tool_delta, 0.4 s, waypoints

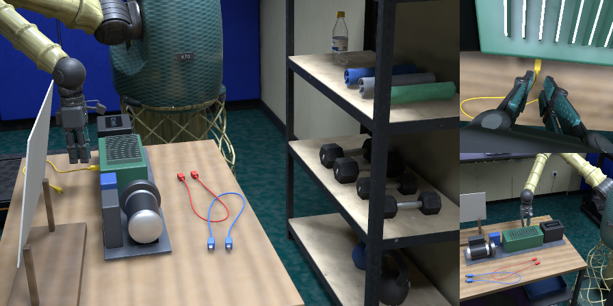R -437 637 1710, 1 100 0, 1 0 -100, 22. Base. Camera 1530, -1 35 94, 100 3 0

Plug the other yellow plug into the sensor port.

R460510500500498554536 B500500500
